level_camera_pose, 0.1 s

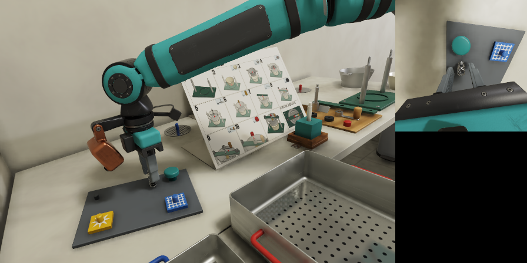R -149 298 465, 0 100 0, 56 0 -83, 36. Camera 343, -5 40 92, 99 11 0
R463575366500600500556500417036

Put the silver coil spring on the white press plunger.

hold
